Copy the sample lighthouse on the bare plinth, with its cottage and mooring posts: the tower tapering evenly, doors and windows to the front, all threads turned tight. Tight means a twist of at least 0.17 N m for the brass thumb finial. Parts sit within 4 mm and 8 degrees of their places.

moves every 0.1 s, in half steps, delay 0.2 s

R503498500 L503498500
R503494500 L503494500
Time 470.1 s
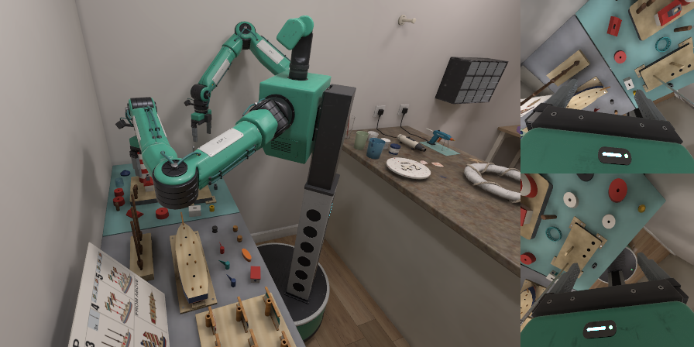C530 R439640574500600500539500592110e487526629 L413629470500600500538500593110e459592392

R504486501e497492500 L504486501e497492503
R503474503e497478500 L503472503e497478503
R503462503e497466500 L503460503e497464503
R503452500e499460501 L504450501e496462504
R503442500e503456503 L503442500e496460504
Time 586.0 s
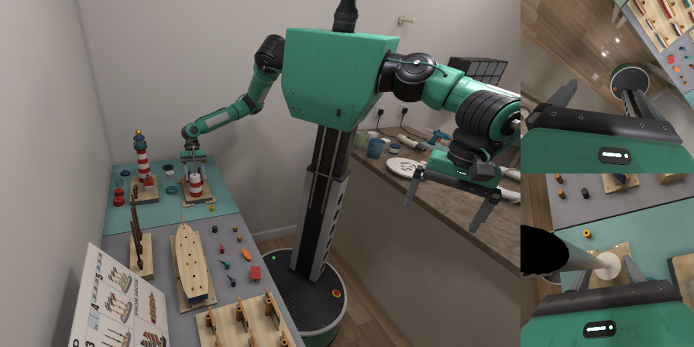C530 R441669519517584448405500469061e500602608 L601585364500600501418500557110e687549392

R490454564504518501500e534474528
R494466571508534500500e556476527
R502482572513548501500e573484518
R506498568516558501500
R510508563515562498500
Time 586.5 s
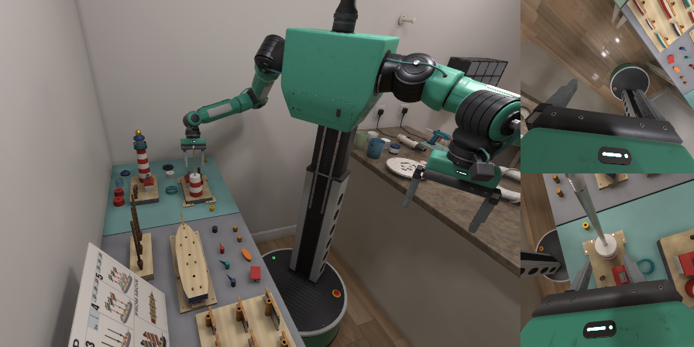C530 R438659532510586450402500481061e507596614 L601585364500600501418500557110e687549392

R511508565515562498500
R511508559514556497500
R509506552511548497500
R506506538508534497500
R505504524506520497500
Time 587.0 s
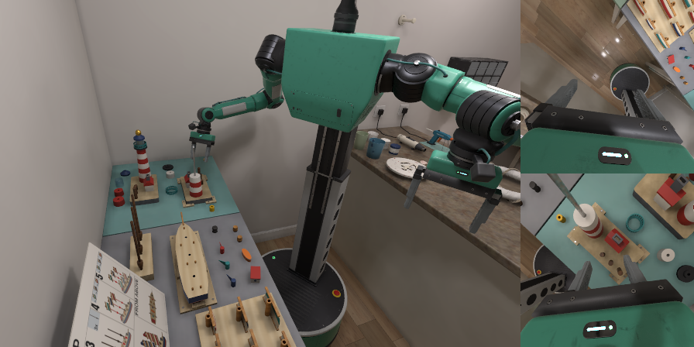C530 R440660549487592463406500534061e527595615 L601585364500600501418500557110e687549392

R503502511503510497500
R500500506
hold
hold
Re507510490
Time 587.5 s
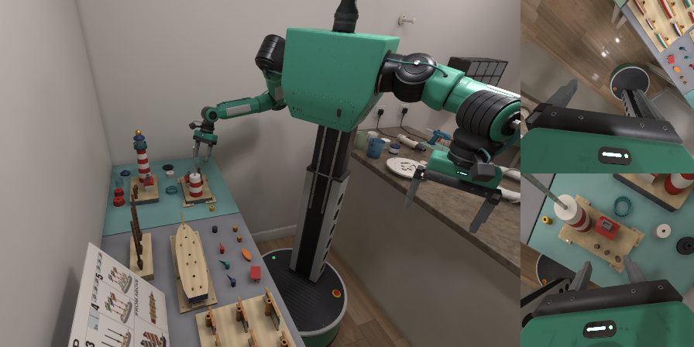C530 R441661554483594470414501550061e532596613 L601585364500600501418500557110e687549392

Re521532468
Re532552445
Re532562429
R500500503e529562424
Re525560420
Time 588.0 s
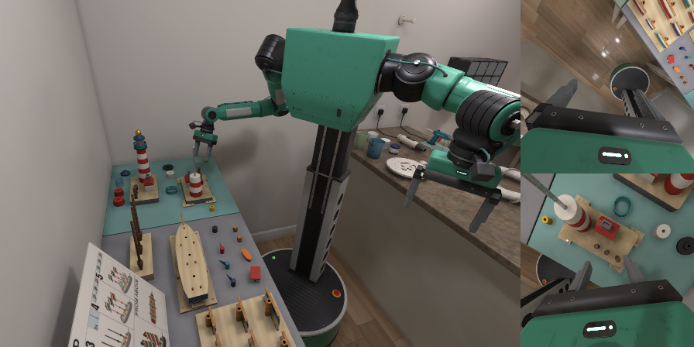C530 R441661554483594470413501550061e536602607 L601585364500600501418500557110e687549392

Re519552423
hold
Re505512480
hold
hold
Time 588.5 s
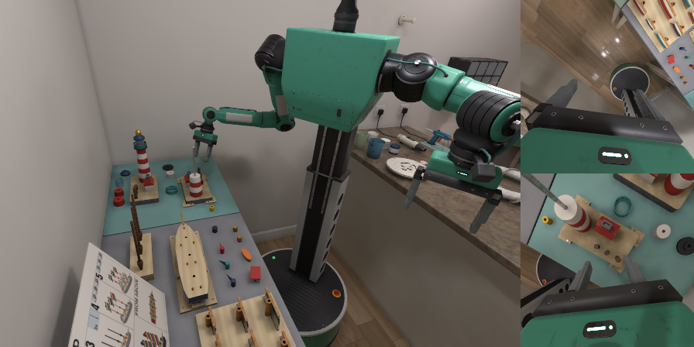C530 R441661554483594470413501550061e541615589 L601585364500600501418500557110e687549392

hold
R493490496499504501500
R481480488499512501500
R458462475499526501500
R439450463497538503500
R417442448496550504500e429550435
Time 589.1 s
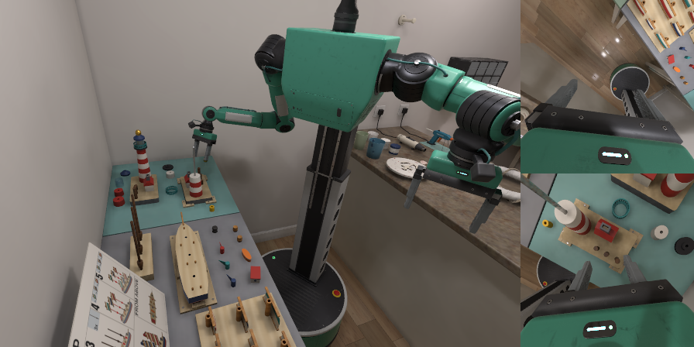C530 R440659553482594470415500553061e540617587 L601585364500600501418500557110e687549392

R403444437495560506500e410556412
R391454429493566507500e402554394
R388468430495570509500e402544382
R387482431496570507500e404530374
R388492432498570509500
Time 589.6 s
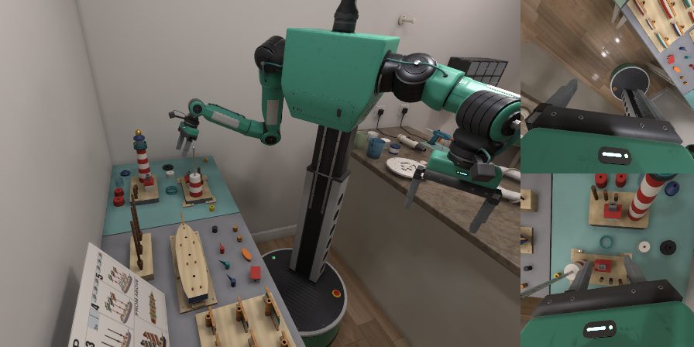C530 R418646538466592479448500586061e521629569 L601585364500600501418500557110e687549392

R390502431499572510500
R390510431500572508500
R394528432503568508500
R400548438503564508505
R414574443503558508500
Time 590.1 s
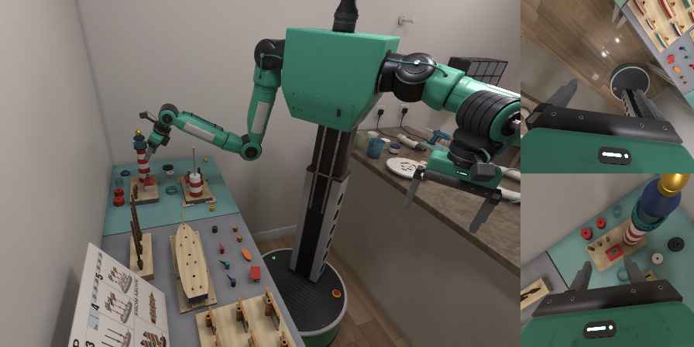C530 R389644519454589504510501599061e498632534 L601585364500600501418500557110e687549392

R427594452502550507504
R440612459503542506500
R449618467503534506500
R459612476503526503500
R467598489501518501500
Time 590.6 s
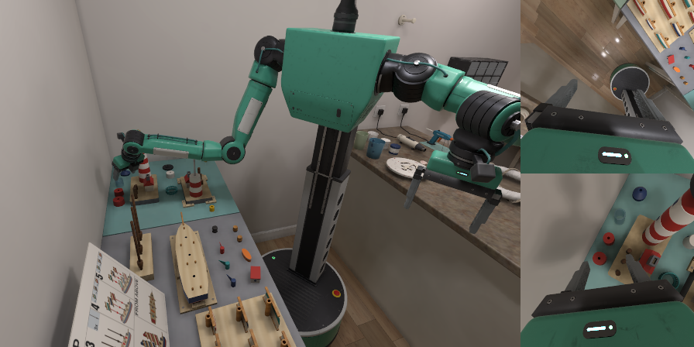C530 R367664505457585530557500582070e480624511 L601585364500600501418500557110e687548392

R479572499499510501500
R490548505499504501503
R499524507499500499500
hold
R503502503
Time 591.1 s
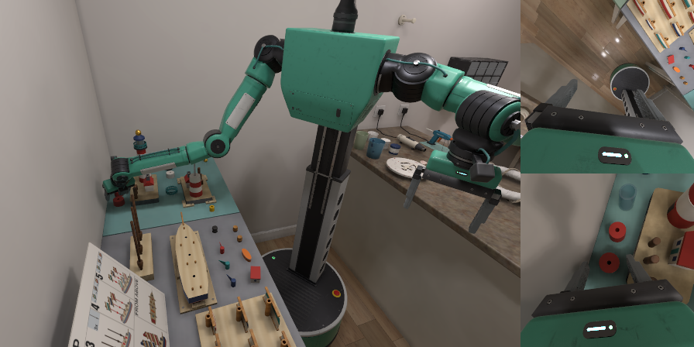C530 R359684501461584538569500572071e467616507 L601585364500600501418500557110e687548392

hold
hold
hold
hold
R499504507500500500485
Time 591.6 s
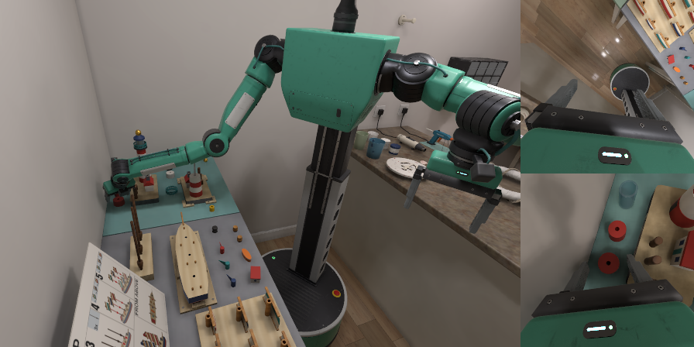C530 R359686501461584537569500572073e466616508 L601585364500600501418500557110e687548392

R496512510501500501500
R496522507
R499528504
R500526503
R500522503
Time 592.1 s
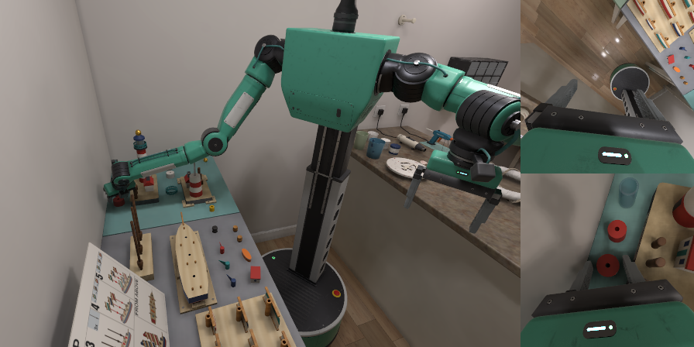C530 R358690502461584538569500572058e465615508 L601585364500600501418500557110e687548392

hold
R501502501
hold
R500500503499500501481
R500500503
hold
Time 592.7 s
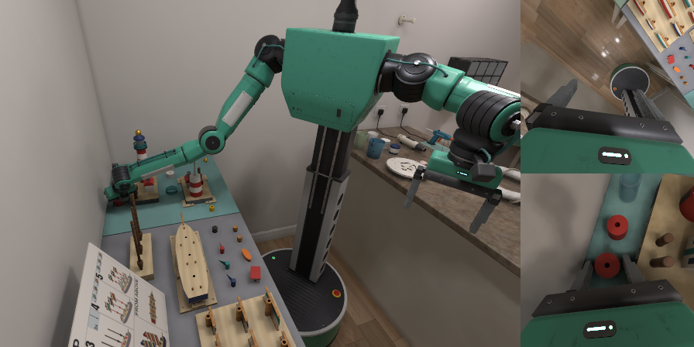C530 R358693503461584538569499572058e462614509 L601585364500600501418500557110e687548392

hold
hold
R500500503499500501493
R500500503499500501504
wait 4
R502488504499498501500
R503472503499496501500
R510446498500490500500
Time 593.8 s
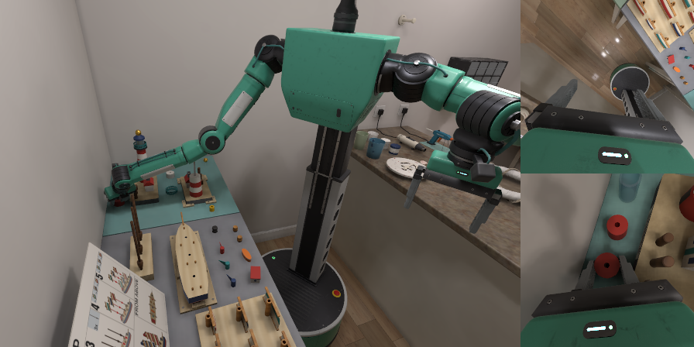C530 R358693503461584538569500572045e462614509 L601585364500600501418500557110e687548392

R522424491500482500500
R542410481500466500500
R561408472500450500500e595552527
R574410464501438501500
R578410460501432501500
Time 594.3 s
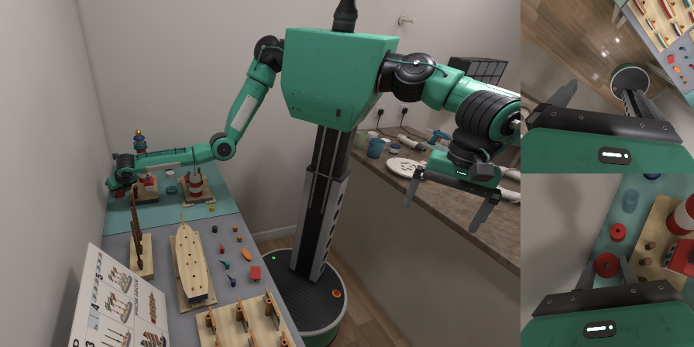C530 R362679500456584531558501581045e476622510 L601585364500600501418500557110e687548392

R577410457500430500500
R577410457500430500500
R579412459500432500500
R582414461500430500500
R581420471499430499500
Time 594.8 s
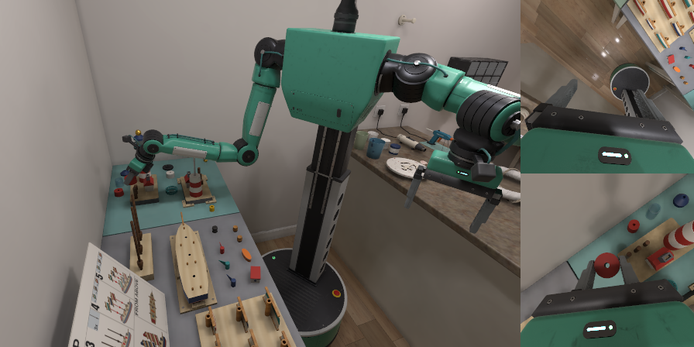C530 R382655490445584501503500600045e496632523 L601585364500600501418500557110e687549392

R579428483500430497500
R575436498501430499500
R571446514500430500500
R569454531499428499500
R567462543499430499500
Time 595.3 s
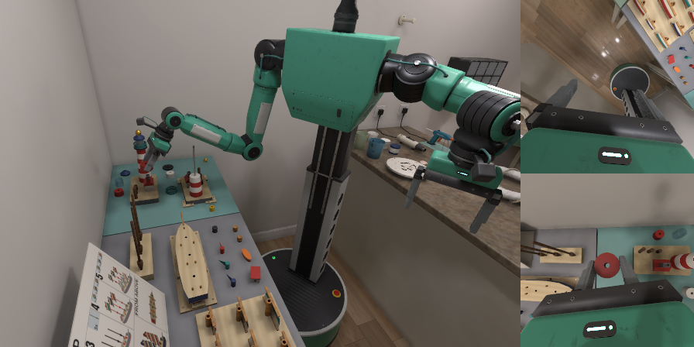C530 R403635483454584470444500583045e500633541 L601585364500600501418500557110e687549392

R565468554500430500500
R563474561500430500500
R562478568500430500500
R561480573501430499500e486448615
R561478575501430499500e480428631
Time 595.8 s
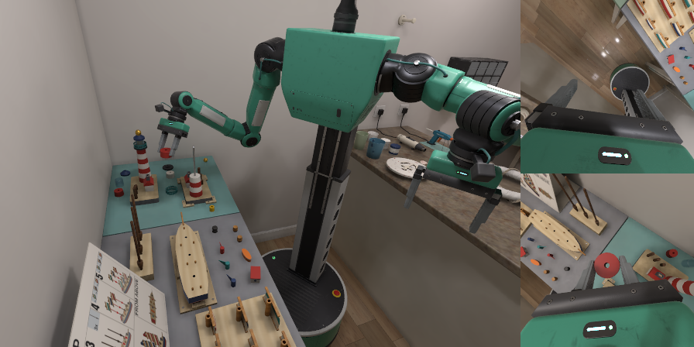C530 R421626495481584449406500535045e498628567 L601585364500600501418500557110e687549392

R561478575501430499500e478418630
R557484571499436499500e484414615
R549490562499444499500e488426587
R533500544500460500500e496454551
R519508526500476500500
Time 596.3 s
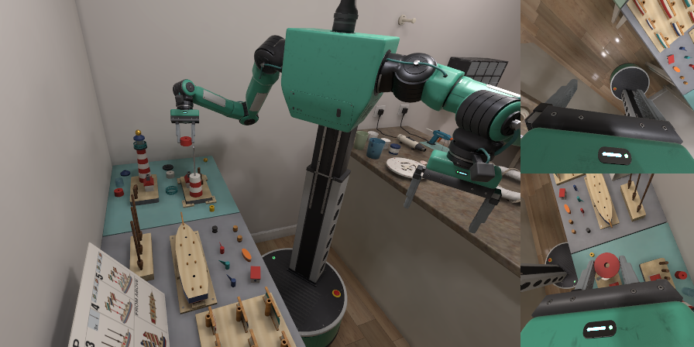C530 R436621513514584447403500475045e495610597 L601585364500600501418500557110e687549392

R510510512
hold
R500500503
hold
R500500503
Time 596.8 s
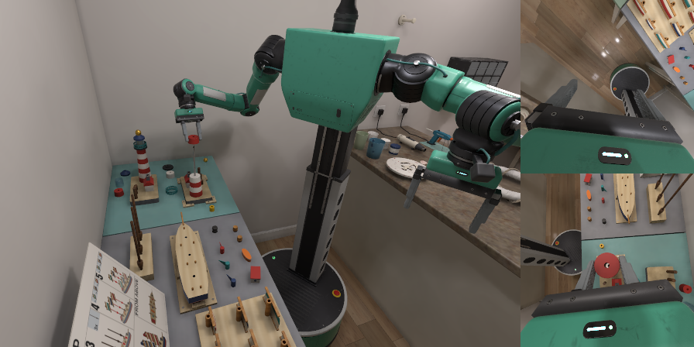C530 R441622519524584451410500456045e495604604 L601585364500600501418500557110e687549392

R499508501501500499500
R499516501
R499518501
R499516501
R500516503
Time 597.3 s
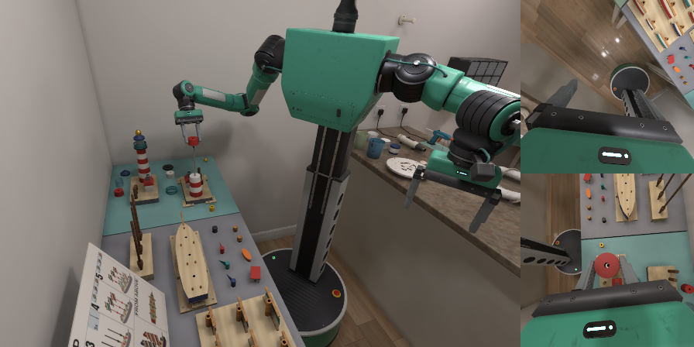C530 R441624519525584451410501456045e495604604 L601585364500600501418500557110e687549392

R501520501
R501536501
R500552503
R500572503
R500588503
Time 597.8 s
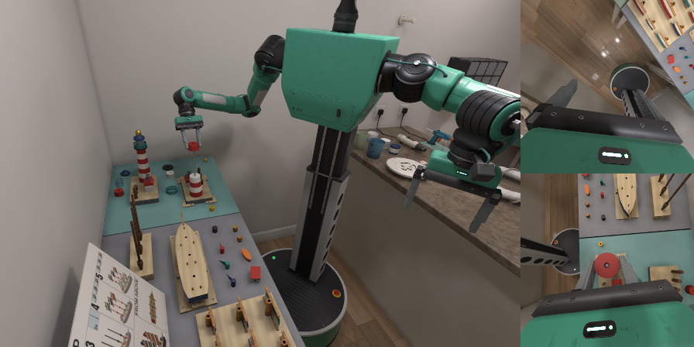C530 R441631519525584451410501456045e497605604 L601585364500600501418500557110e687549392

R501598501e525522482
R501596501e523522478
R501580501
R500560503
R500540503
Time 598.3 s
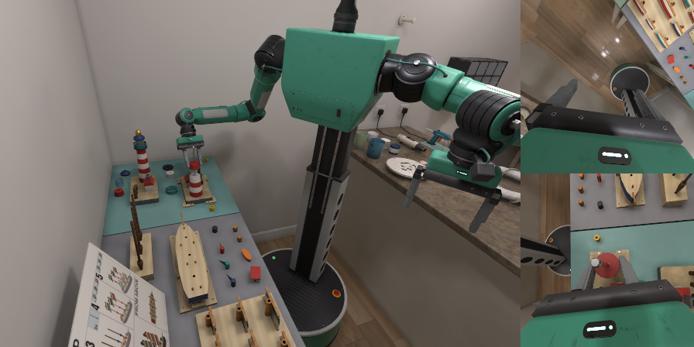C530 R441655519525584451410501455045e503610600 L601585364500600501418500557110e687549392

R500524503
R500510503
hold
hold
R501500501500500500512
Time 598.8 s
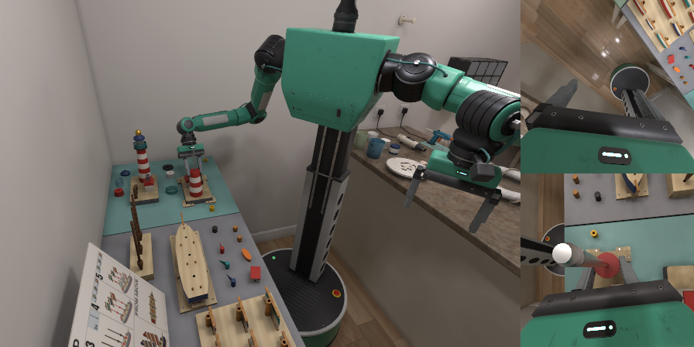C530 R441663519525584451410501456045e504611598 L601585364500600501418500557110e687549392

hold
hold
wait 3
R496490510
R491478522
R485460537
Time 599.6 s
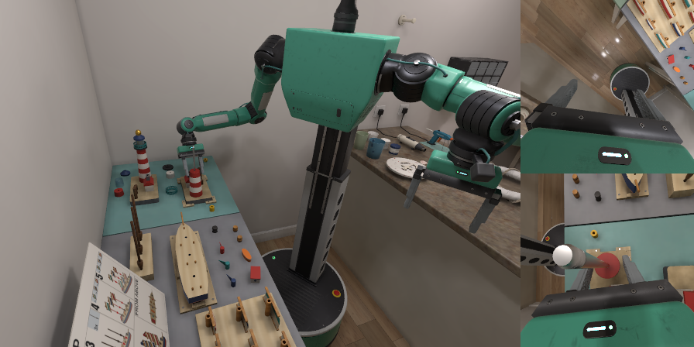C530 R441663519525584451410501456057e504611598 L601585364500600501418500557110e687549392

R475452551500500500503
R457472567500496500500e477478519
R437502578500494500500e462482511
R424534582500490500500e449486502
R414554584500490500505
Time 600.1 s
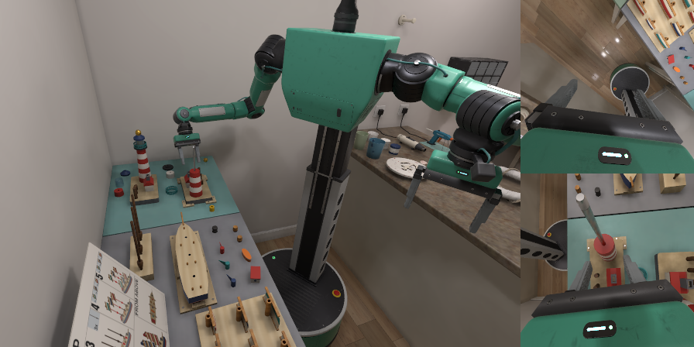C530 R433655531525584452411501454060e501607603 L601585364500600501418500557110e687549392

R416564583500490500500
R416566583500490500500
R417564584500488503500
R420564581500488503504
R432566568501492501500
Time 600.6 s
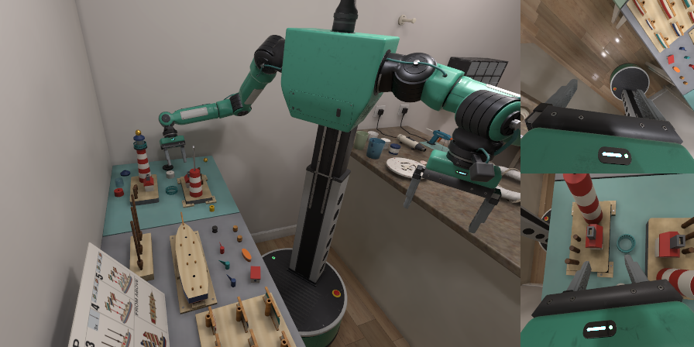C530 R411670552530583453416501446065e485603601 L601585364500600501418500557110e687549392

R447564549501494501500
R471554525503496503500
R493536507
R504520498
hold
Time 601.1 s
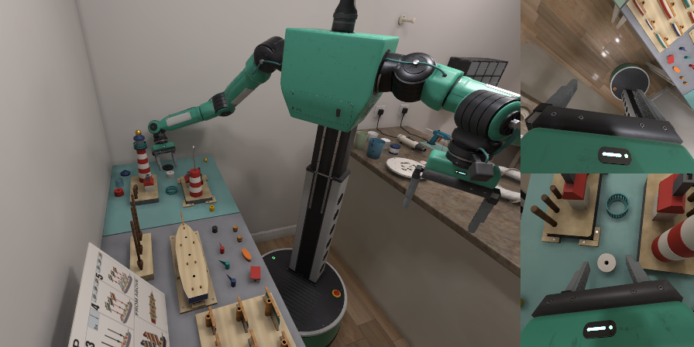C530 R397685565533583455419500441069e465601590 L600585364500600501418500557110e687549392

hold
hold
hold
R501498501
R504502501500498500496
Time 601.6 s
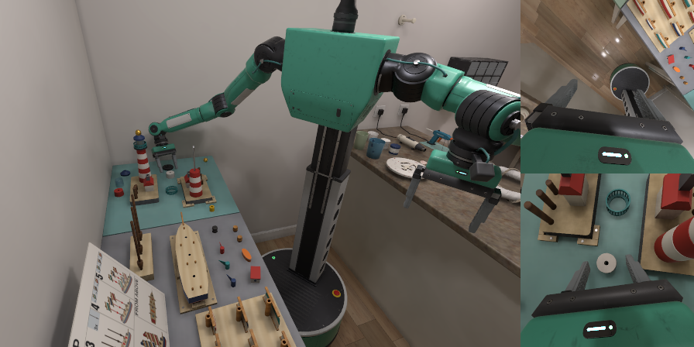C530 R398686565532584456419500441069e465602588 L601585364500600501418500557110e687549392

R507508498
R508516497500500500492
R508526497
R507528498500500500497
R504524498
